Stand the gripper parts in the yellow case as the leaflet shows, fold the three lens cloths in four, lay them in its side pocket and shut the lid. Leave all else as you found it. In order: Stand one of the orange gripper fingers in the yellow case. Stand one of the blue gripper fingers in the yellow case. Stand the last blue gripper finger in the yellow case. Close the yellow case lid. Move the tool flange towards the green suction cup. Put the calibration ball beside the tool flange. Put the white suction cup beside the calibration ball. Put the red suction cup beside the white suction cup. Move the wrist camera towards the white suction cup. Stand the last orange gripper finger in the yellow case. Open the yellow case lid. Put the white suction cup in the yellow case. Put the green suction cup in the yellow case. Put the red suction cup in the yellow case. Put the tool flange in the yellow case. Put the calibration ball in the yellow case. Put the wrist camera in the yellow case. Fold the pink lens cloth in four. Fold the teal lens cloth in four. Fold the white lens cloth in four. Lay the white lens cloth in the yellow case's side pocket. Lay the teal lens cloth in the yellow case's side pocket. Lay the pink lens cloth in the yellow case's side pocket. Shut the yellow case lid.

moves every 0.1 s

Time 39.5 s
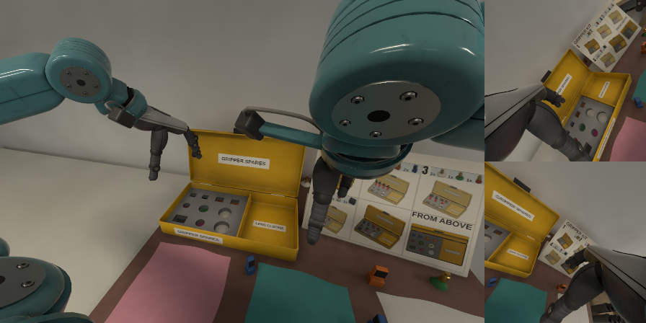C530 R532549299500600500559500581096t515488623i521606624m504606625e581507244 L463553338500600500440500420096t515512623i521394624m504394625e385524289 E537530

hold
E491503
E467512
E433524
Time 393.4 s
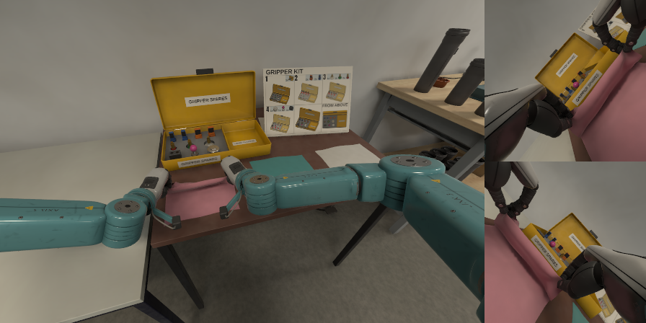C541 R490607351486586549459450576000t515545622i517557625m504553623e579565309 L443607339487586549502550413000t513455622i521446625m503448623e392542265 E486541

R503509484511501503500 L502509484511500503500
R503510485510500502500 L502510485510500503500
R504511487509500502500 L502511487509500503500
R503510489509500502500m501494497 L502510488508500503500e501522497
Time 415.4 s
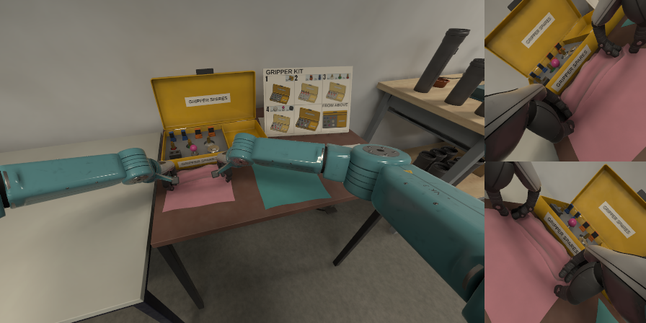C541 R485619365499600502454498589017t515533623i521565625m504565625e564562313 L440620353499600502505502400002t516457619i521443622m504438623e401544273 E486541

Rt500494501i500499500m500499500 Lt502486494i500511496
R501505500t500494501m500499500 L499503501t501490497i500509498m500503500
Rt499494502 L499504501t500495499i500506499
R501504499t499493502 L500504500t500499500i499504499m500501501
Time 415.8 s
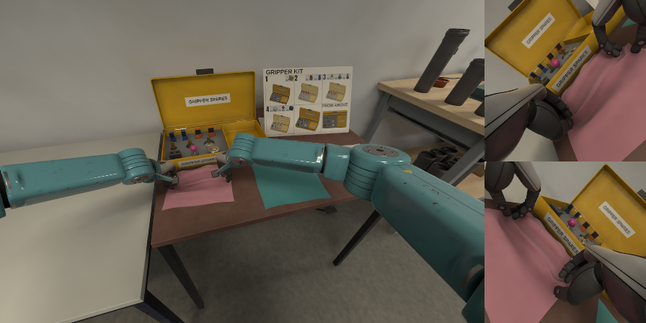C541 R485619365499600502454498589018t515532624i521564625m504564625e564562313 L440620354500600502505502400000t517456620i521443624m504441623e401544273 E486541

Lt499501501i500502500
R501505500t500501500i500498500m500499500 Lt499502502m500500501
Rt501510497i500493498m500496499 Lt499505502i500499501m500498501
Rt500501500i500498500m500498500 Lt499509503i500496502m500498502
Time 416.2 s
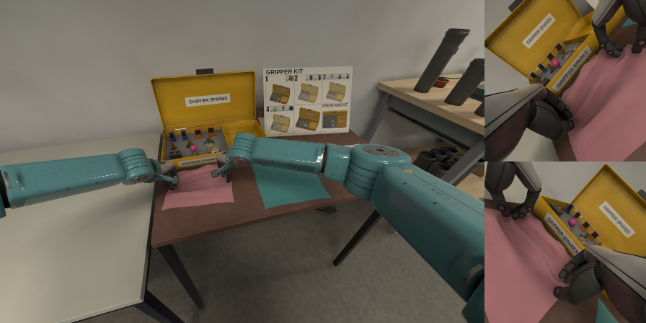C541 R485619365499600502454498589014t515533624i521561625m504563625e564562313 L440620354500600502505502400002t516459622i521443624m504442624e401544273 E486541

Rt500504499i500497499 Lt499510503
Rt501513496i500491497m500496498 L499504499t499510503i500495502m500498502
Rt503523491i499484494m500492497 Lt500509502m500497501
Rt503525488i499483493m500491496 Lt500501500i500501500m500501500
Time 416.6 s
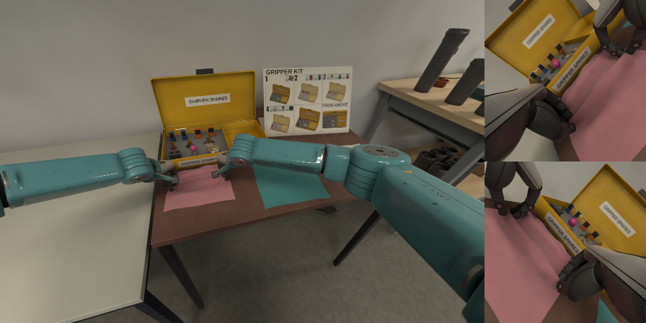C541 R485620365499600502454498589000t516542621i521555623m504558623e564562313 L440619354500600502505502400010t515465624i521440625m504440625e401544273 E486541

Rt503522489i499484493m500493497 L499504499t501493498i500505498m500503499
R501504500t503521490i499485494 Lt501488496i500508497m500505498
Rt502519491i499486494m501495498 Lt501486496i500508497m500504498
Rt502516493i499488495m501495499 Lt501491497
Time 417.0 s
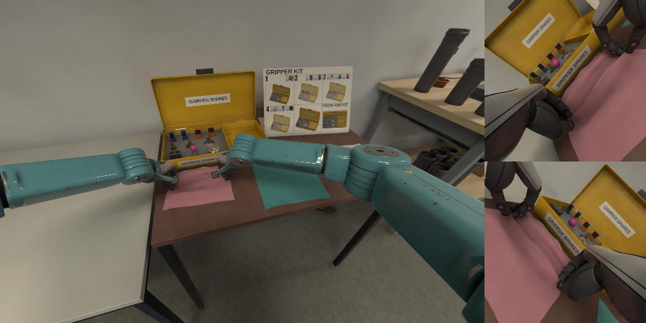C541 R485620364499600502454498589000t516543621i520555624m504556623e564562313 L440620353500600502505502400000t516459622i521445624m504444624e401544273 E486541

Rt502512496i500490497m500497500 L500503500
Rt501509497i500493498m500498500 Lt501493498i499505499m500501500
R501505501t501506498i500494498m500499500 L500504501t500495498i499504499
Rt501509497i500493498m500498500 Lt501489495i499508497m500503499
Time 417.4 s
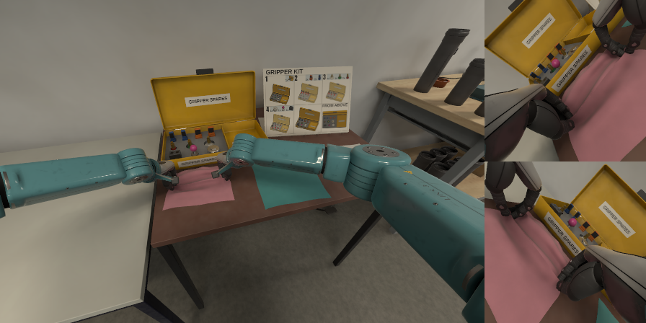C541 R485619365499600502454497589000t515542622i521554624m504555624e564562313 L440620354500600502505502400000t515459622i521445624m504445624e401544273 E486541

Lt502484493i500510496m500504498
Rt502518493i499487495m500495498 Lt503476488i499516493m501507497
R501505500t504528486i499481491m501491496 Lt504472486i499518492m501508497
R501504500t504529485i499480490 Li499519491
Ri500479490m501491496 L499504500t505472485m500508496
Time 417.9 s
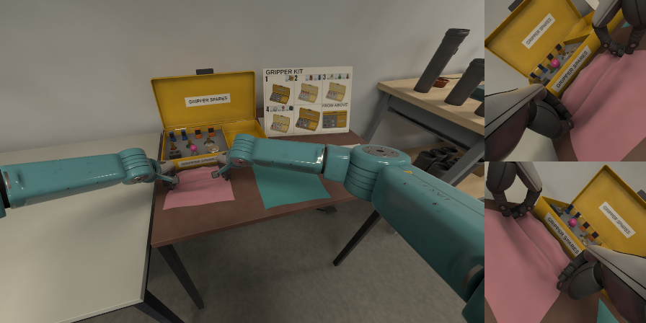C541 R485619365498600502454497589000t515543623i519554624m505554624e564562313 L440620354500600502505502400000t515458622i519445624m504446624e401544273 E486541

Lt505471485i500520491
Rt505529484m500490495
Ri499479489 Lm501507497
Lt503471485
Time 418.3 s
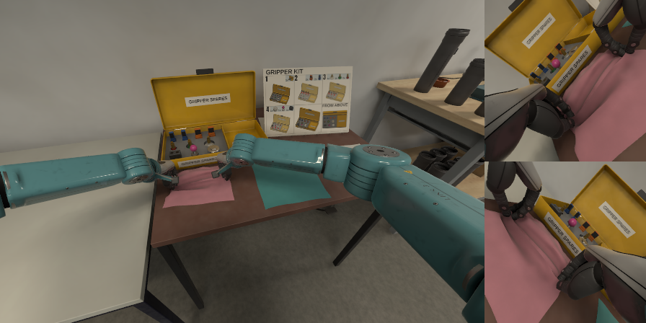C541 R485619365499600502454497589000t516543623i521554625m505553624e564562313 L440620354500600502505502400000t517457622i524445624m504449623e401544273 E486541

hold
Rt504529484 Li495520490m500507496
Lt502470484i495521490
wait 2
Lm501507497
hold
R500502500 L499503500i497522490
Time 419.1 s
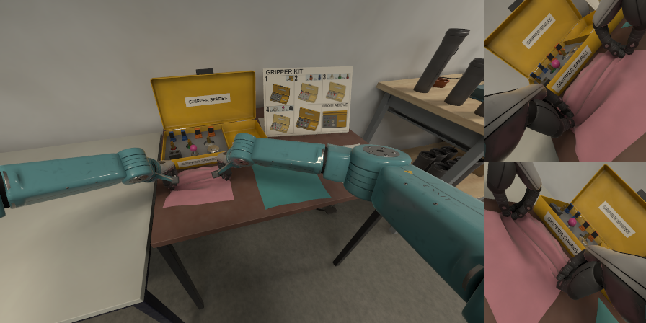C541 R485619365499600502454498589000t516543622i523553624m505553624e564562313 L440620354500600502505502400000t517457623i523445625m504449623e401544273 E486541

R500498500 L499498500
R499492500499501499500 L499493500i497523489m501507496
R499485500 L499486500
R499482500 L500482500t504469483m501508496
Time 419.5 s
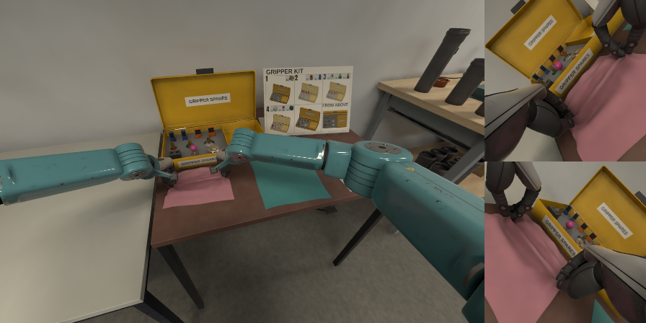C541 R485615364499600501455499589000t516544622i523553624m505553624e564560313 L440615353499600502505502400000t517457623i522445625m504449623e401542272 E486541

R499482500 L501481500
R499482500499500500500 L500481500
R499481500 L500482500
R500482500 L500481500e499487499
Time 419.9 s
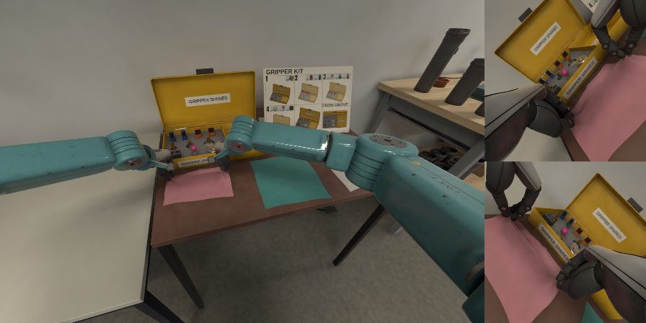C541 R485607364499600500455499589000t516544622i523553624m505553624e564557314 L440607353499600502505502400000t517457623i522445625m505449624e400538272 E486541

R500482501 L501482500
R500482501 L501482500
R499482500 L500482500499500499500
R499482500e500488502 L500481500
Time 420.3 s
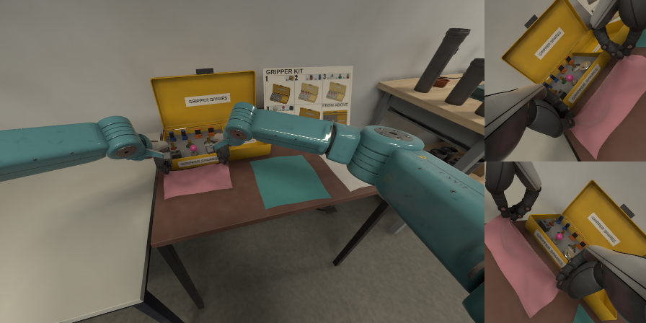C541 R485599364499600500455499589000t516544622i523553624m505553624e564553315 L440599353500600501505501400000t517457623i522445625m505449624e399533271 E486541

R500482500 L500482500
R500482501 L500483500
R500484501 L500484500
R500487500 L500486500
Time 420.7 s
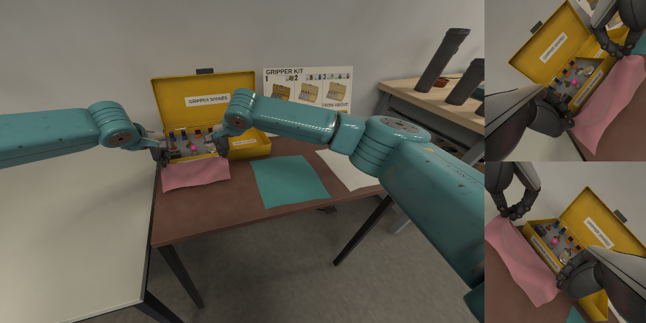C541 R485592365499600500455499589000t516544622i523553624m505553624e564549315 L440592353500600501505501400000t517457623i522445625m505449624e398530270 E486541

R500490500 L500489500
R500493500 L500494500
hold
hold
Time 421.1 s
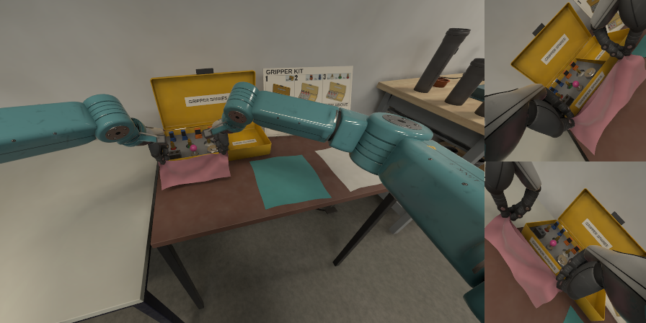C541 R485590365500600500455500589000t516544622i523553624m505553624e564547315 L440590353500600501505501400000t517457623i522445625m505449624e398529270 E486541

hold
hold
hold
hold
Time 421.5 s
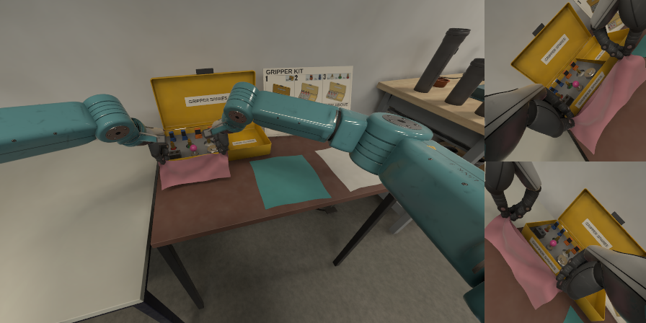C541 R485590365500600500455499589000t516544622i523553624m505553624e564547315 L440590353500600501505501400000t517457623i522445625m505449624e398529270 E486541

hold
hold
hold
hold
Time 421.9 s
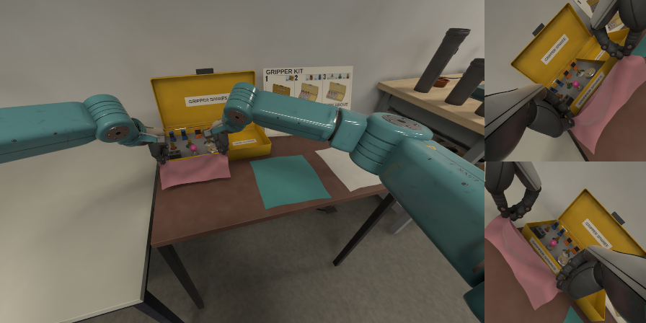C541 R485590365500600500455499589000t516544622i523553624m505553624e564547315 L440590353500600501505501400000t517457623i522445625m505449624e398529270 E486541

hold
hold
hold
hold
hold
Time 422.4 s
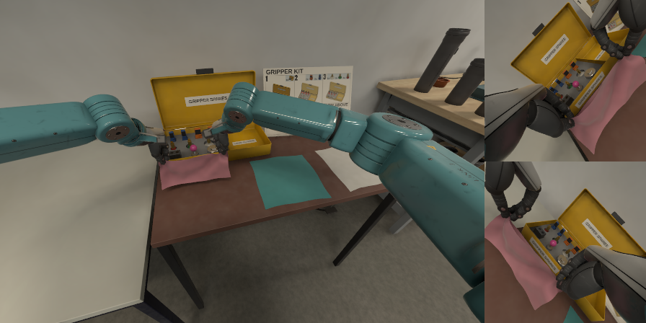C541 R485590365500600500455499589000t516544622i523553624m505553624e564547315 L440590353500600501505501400000t517457623i522445625m505449624e398529270 E486541

R500503502504500501500 L500502501504500501500
R499505504507500502500 L499505503507500502500e498499498
R499508505510500502500 L499508504510500503500
R500510505512500503500 L499509505512500503500
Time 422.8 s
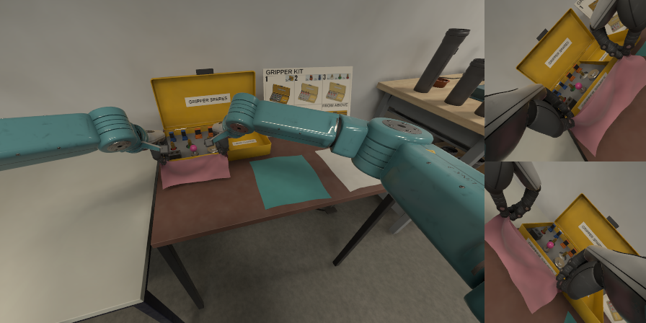C541 R484592367497599512455488589000t516544622i523553624m505553624e566550315 L440592355497599512505512401000t517457623i522445625m505449624e398529269 E486541

R500512503513500503500 L499512503512500503500
R500513502513500504500 L499512501513500504500
R501513498513500504500 L500513497513500504500
R502514492513500503500 L502514493513500503500
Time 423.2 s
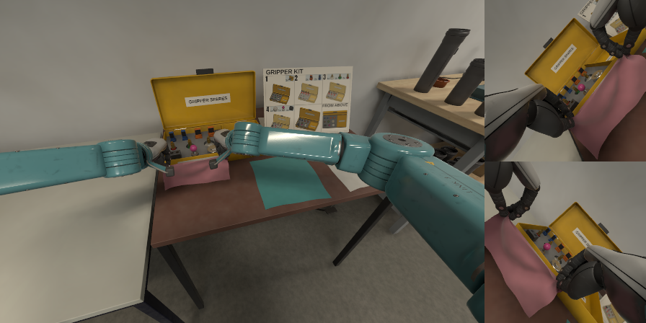C541 R484597367492595530456469584000t516544622i523553624m505553624e570556313 L439597355492595530504531405000t517457623i522445625m505449624e395536268 E486541

R503514487512500503500e511516494 L503514488513500503500
R504514484511500503500e511516494 L504514484512500503500
R505512482510500502500e511515493 L505512482509500503500
R505510481508500502500 L505510481507500502500
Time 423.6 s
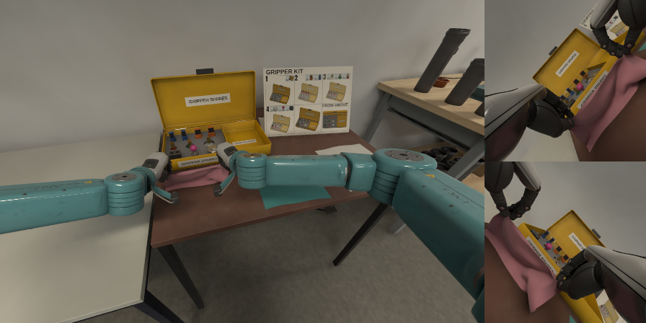C541 R486602361488589545458454578000t516544622i523553624m505553624e575563311 L441602349488589545502545411000t517457623i523445625m505449624e392544265 E486541

R505508481507500502500 L505508481507500502500e496511495
R505508481506500502500 L505508481507500502500e497511496
R504507482506500501500 L505507482506500501500e497510496
R504507484505500501500 L505507484505500501500
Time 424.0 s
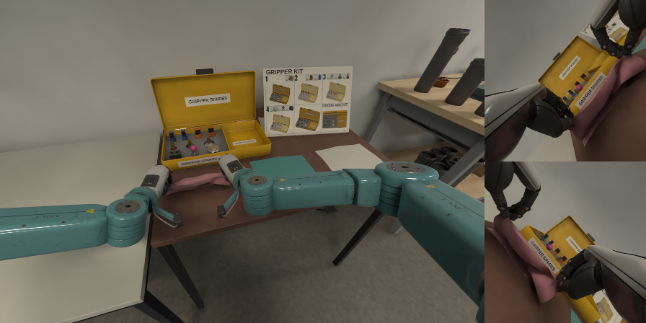C541 R488605353486584553459446574000t516544622i523552624m505553624e578568308 L443605341486584553501554416000t517457623i523445625m505449623e390549263 E486541

R503505487504500501500 L503505487504500501500
R503504491503500501500 L502504491502500501500
R501502496i497480490 L501502496501500501500
hold
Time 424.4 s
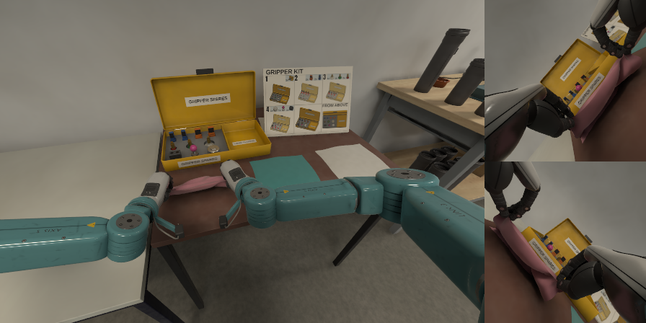C541 R489606350485582556460443572000t515544622i521552624m505552623e579571306 L444606338485582556501557418000t517457623i523445625m505449623e390552262 E486541

hold
R500500500
hold
L500500500
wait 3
R502502495501500500500 L501502495502500500500
R503504490503500500500 L502504490503500501500
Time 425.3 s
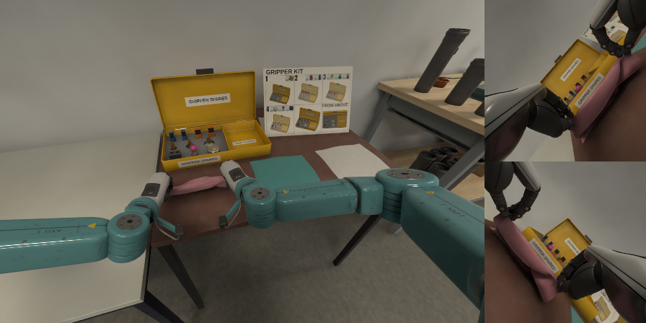C541 R489607350485581556460443572000t515544622i520553624m505552623e580572306 L444607338485581557501557418000t517457623i523445625m505449623e390552262 E486541

R504506485505500501500 L503506485504500501500
R505506482506500502500e504509494 L504506482505500501500
R505507481506500502500 L505507480506500501500
R506507481505500501500 L505507481506500502500e502511498
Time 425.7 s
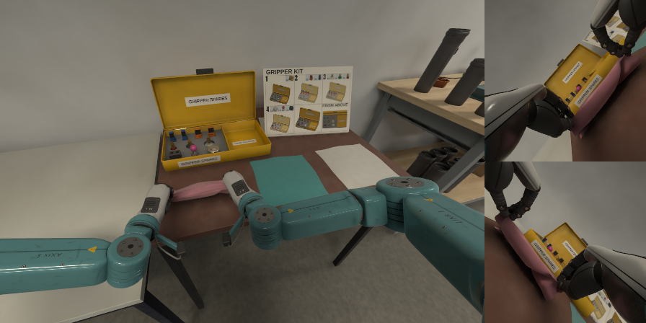C541 R491609343483576562461437567000t515544622i520552624m505552623e581576303 L446609331484577562500563422000t517457623i523445625m505450623e390557260 E486541

R506508481505500501500 L504508481505501502500e502510498
R505508482505500501500 L504508481504501501500e502511498
R505509482503500501500 L504509482503500501500e502512498
R505508483503500501500 L504509483503500501500e504512498
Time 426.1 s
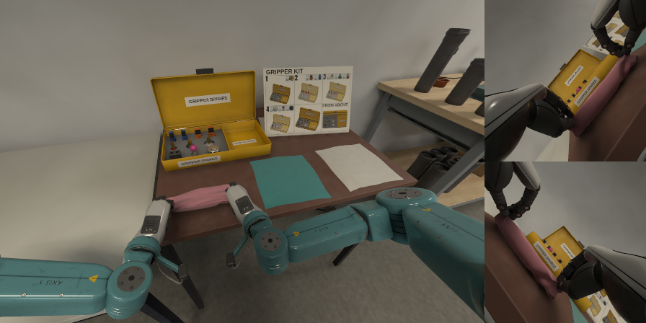C541 R493612335482572567462432563000t515544622i520552624m505552623e583580300 L448612323483572567498568426000t517457623i523445625m505450623e391562260 E486541

R504509484 L505508484503500501500
R504507486502500500500 L504507485
R503506488 L503506488501500500500
R502504492501501500500 L502504492501500500500e501510495
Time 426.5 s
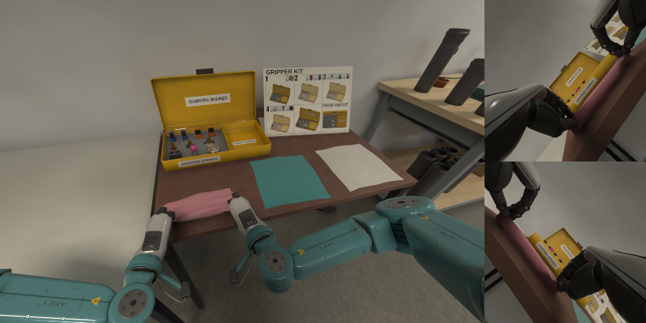C541 R495615329481570569462430561000t515544622i520552624m505552623e584583297 L449615317483570569497570429000t517457623i523445625m505450623e392566258 E486541

R501502496 L501503496
R500501499
hold
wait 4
R500500501
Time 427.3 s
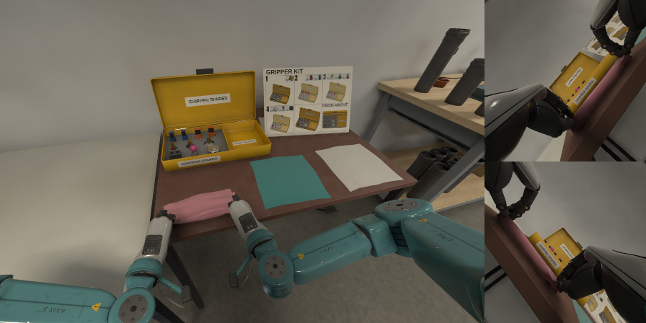C541 R495616328482570569462430561000t515544622i520552624m505552623e583584297 L450616316482570570497570429000t517457623i523445625m505450623e392568257 E486541

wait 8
Rt504526487i499482491m500493497 Lt503472485i497521489m500506496
R501500499t502512495i500493496m500500499 L500500499t501487493i498510495m500499499
Rt501493500i500507500m500509501 Lt499506500i499496499m500489501
R501500499t500485502i500512501m500513502 L500500499t499515501i500490500m500486502
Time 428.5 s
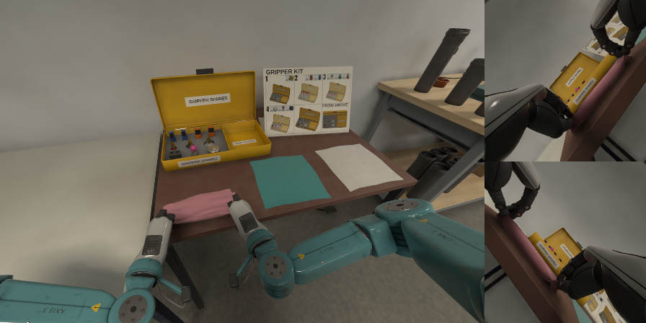C541 R495616328482570569462430561000t515543622i521555624m504555624e583584297 L450616316482570570497570429000t516457622i522444625m504446623e391568257 E486541

R500499499501499501500t501483502i500512501m500512502 L500499499t499517502i499490500m500486502
R500499498t500489502i500507501m500506501 L500499499500499501500t499511502i500493501m500494501
Rt500496500m500501500 Lt500503501i500498501
R500500499 L501500499
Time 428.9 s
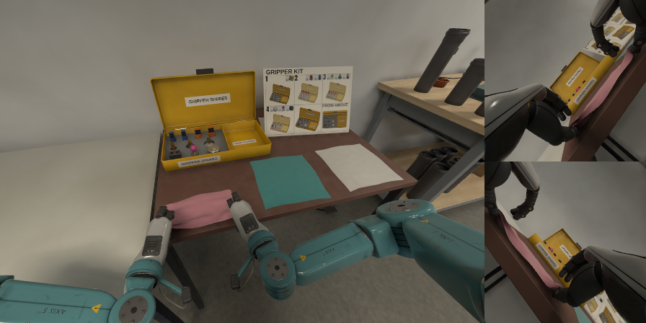C541 R495615327481569570463429560023t515528624i521566625m504566625e584584296 L450615315481570569497570429024t515473625i521434626m504434625e392568257 E486541

Rt500501500 Li500501500
hold
hold
R501493498496501499500 L500493498497501499500
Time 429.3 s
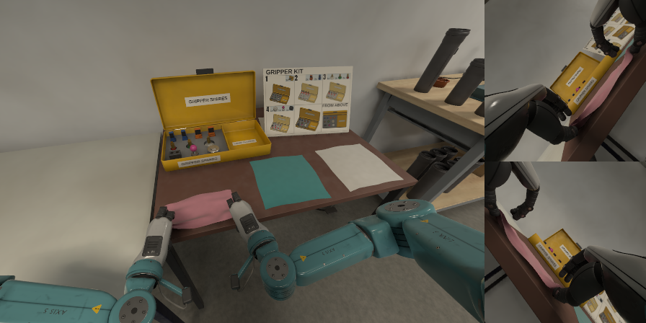C541 R495615327481570569462430560022t515529624i521566625m504566625e584584296 L450615315481570569497570428023t515472625i521435626m504434625e392569257 E486541

R501486496492501498500e501490507 L500486496493501497500
R501485499489500497500e501486510 L499484499489500496500
R500488504486500496500 L498487504486500496500
R498490509485500496500 L497490509485500496500
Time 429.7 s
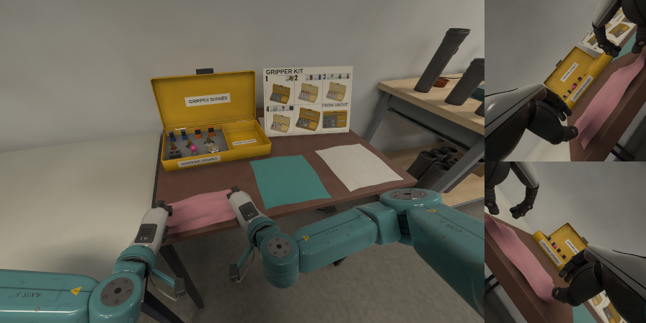C541 R496610327485582556460443572022t515529624i521566625m504566625e584579300 L449610315486582556500557418022t515472625i521435626m504434625e388562257 E486541

R497491511485500496500 L496492510485500496500e493476501
R498493511485500496500 L496493511485500496500
R498494512485500496500 L496493512485500496500
R498494512484500496500 L497494511485500496500
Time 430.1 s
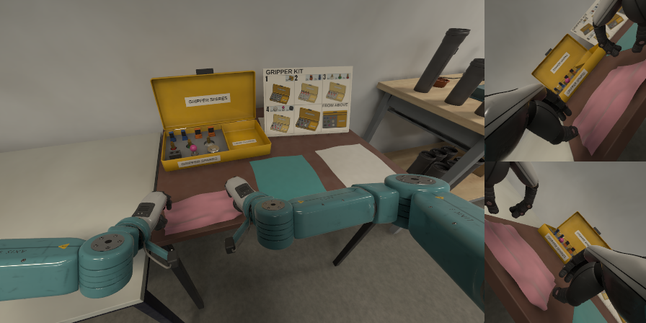C541 R495608331490593536457463582022t515529624i521566625m504566625e583573304 L448607319491593537503537407022t515472625i521435626m504434625e385552257 E486541

R497493512484500496500 L496494511485500496500
R497494511485500496500 L496493511485500496500
R497494511485500496500e493483509 L496493511485500496500
R498494511486500497500e493485508 L497494511486500496500
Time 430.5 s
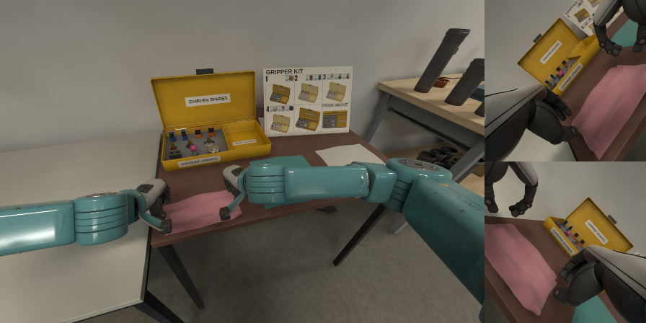C541 R494605335496599515455485588022t515529624i521566625m504566625e581566308 L447605323497599516504516401022t515472625i521435626m504434625e385545258 E486541

R498495510488500497500e494487507 L498495510488500497500
R499497507490500497500 L498497507490500498500
R499497505493500498500 L499497505493500498500
R499498503 Le502494502
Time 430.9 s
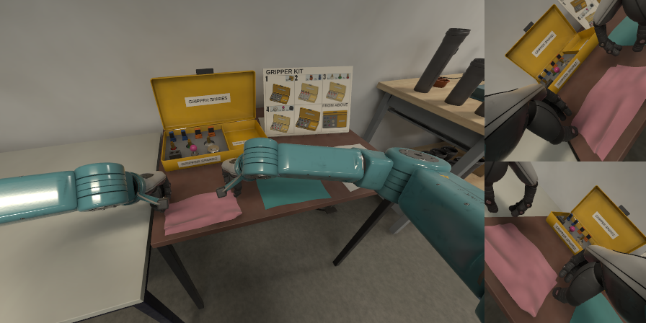C541 R493604338500600502455498589022t515529624i521566625m504566625e578562310 L446604325500600503505503400022t515472625i521435626m504434625e386541260 E486541

R500499501499500500500
hold
hold
hold
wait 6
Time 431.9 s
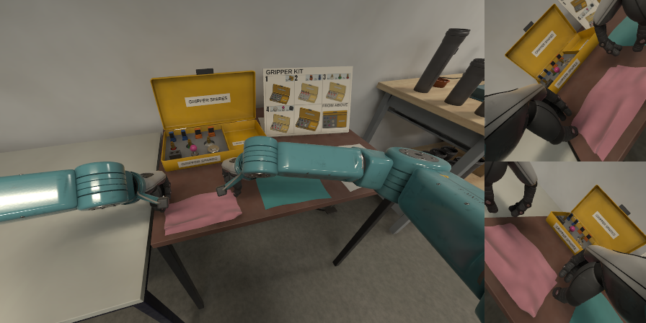C541 R493604338500600502455498589022t515529624i521566625m504566625e578562310 L446604325500600503505503400022t515472625i521435626m504434625e387540260 E486541

R500504496 L501504497
R501509492 L502509493499500500500
R503514488 L503513489
R504516486 L504515487
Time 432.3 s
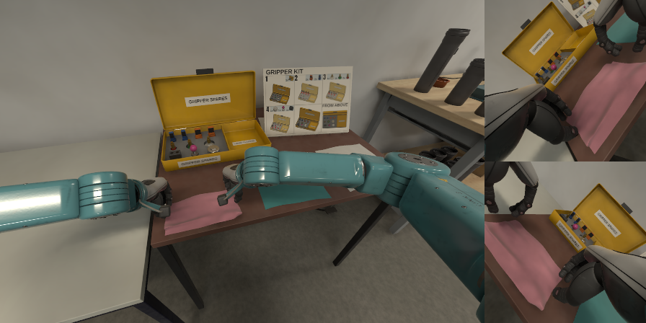C541 R494608334500600502455499589022t515529624i521566625m504566625e579564309 L447608322500600502505502400022t515472625i521435626m504434625e386542260 E486541

R504517485 L505516486
R503517486 L504517486
R502517489 L503517489499500500500
R502517492 L502517493
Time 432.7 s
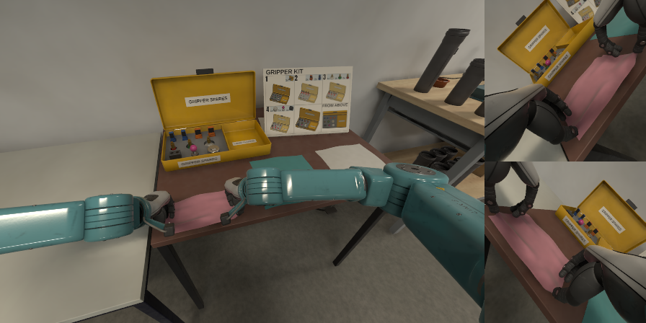C541 R495615329500600502455498589022t515529624i521566625m504566625e581569307 L449615317500600501505501400022t515472625i521435626m504434625e386547259 E486541

R501514496 L502514497
R501511498 L501510499e502503502
L500505499
R500502500
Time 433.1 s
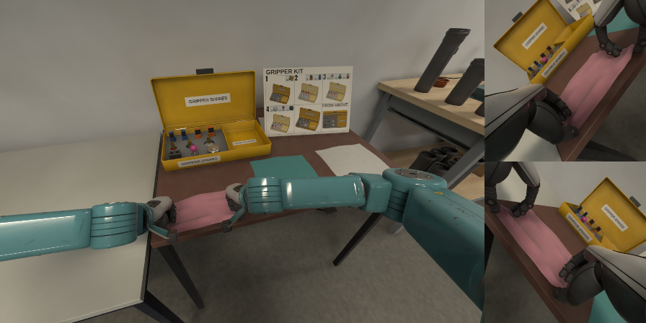C541 R496619328500600502455498589022t515529624i521566625m504566625e581571306 L449618316500600501505501400022t515472625i521435626m504434625e387548260 E486541

L500500500
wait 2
Rt500502500i500497500m500497500 Lt500497500i500503500m500503500
Rt500503499i500497499m500499499 Lt500496499i500503499m500501500
Rt500510498i500493498m500497499 Lt501489497i500507498m500503499
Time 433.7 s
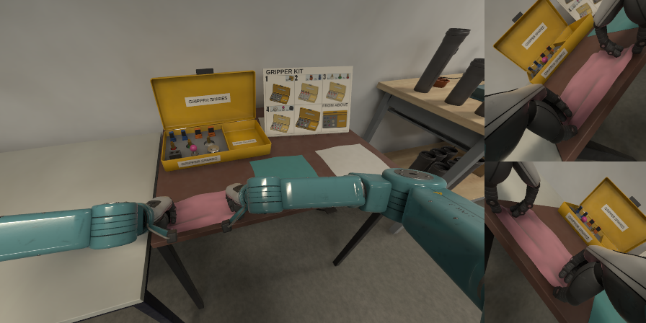C541 R496619328500600502455498589017t516531624i521563625m504564625e581571306 L449618316500600501505501400017t515469624i521438625m504436625e387548260 E486541

Rt500501500i500499500m500499500 Lt500498500i500502500m500501500
Rt500506498i500496499m500497499 Lt500495499i500504500m500502500
Rt501511496i500492498m500495499 Lt500491497i499506498m500504499
Rt501514495i499490497m500495498 Lt499501501i500500501m500502501
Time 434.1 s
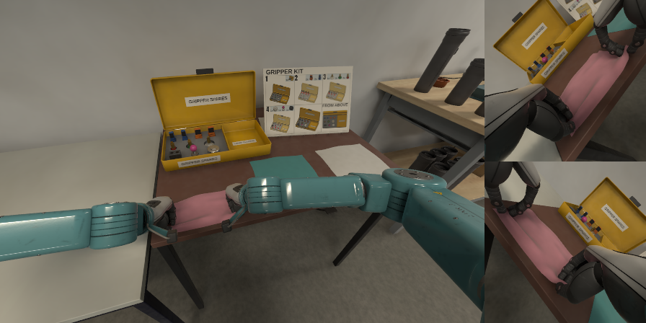C541 R496619328500600502455498589001t516541621i521556623m504559624e581571306 L449618316500600501505501400003t516460622i521444624m504439624e387548260 E486541

Rm500496499 Lt500502501i500499500m500500501
Rt501508497i500494498m500497499 Lt501495499i500504499m500502499
Lt500503501i500498501m500501500
Rt501509497i500493498m500498500 Lt500502501i500500501m500503500
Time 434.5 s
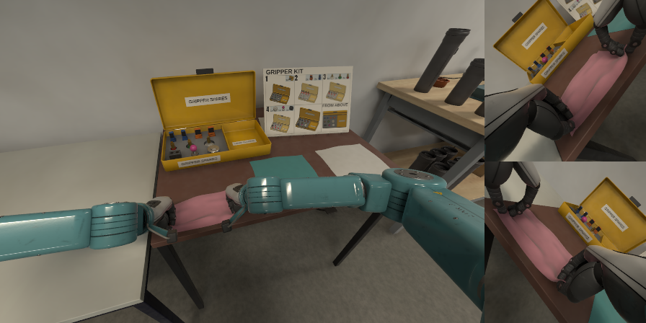C541 R496619328500600502455498589000t516542621i521556623m504556623e581571306 L449618316500600501505501400006t516462623i521442625m504440625e387548260 E486541

Rm500498500 Lt500501500i500499500m500501500
Rt501510497i499492497m500498500 Lt501490497i500507498m500503499
Ri499491497m500497500 Lt500502500i500499500m500499500
Rm500497499 Lt500498500i500502500m500501500
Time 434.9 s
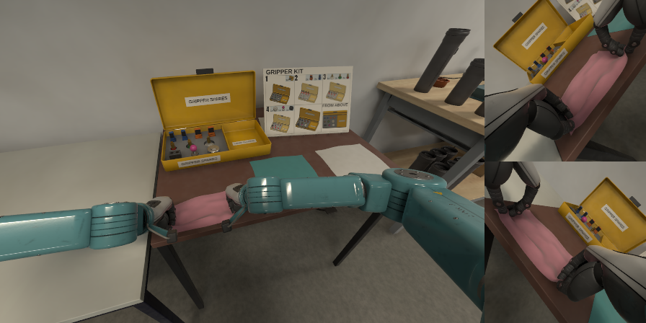C541 R496619328500600502455498589000t516542622i521556624m504555624e581571306 L449618316500600501505501400003t516461623i521444625m504442625e387548260 E486541

Rt501511496m500497499 Lt501491497i500506498m500504499
Ri500490497m500497499 Lt501485495i499510496m500506498
Lt501486494i499510496m500505498
Rt501512496
Ri499490496m500496499 Lt502486494m500502499
Rt501513495i498489496
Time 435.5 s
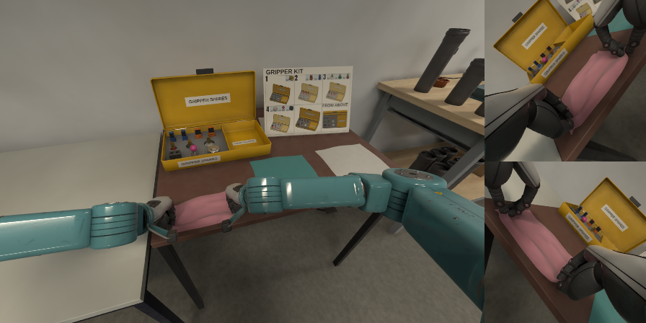C541 R496619328500600502455498589000t515543622i521555625m504554624e581571306 L449618316500600501505501400000t516458622i521445624m504447623e387548260 E486541

hold
Rm501496498 Li500511496
Rt502514494i500488495
hold
Rm500496498
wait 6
R500495500 L500495500
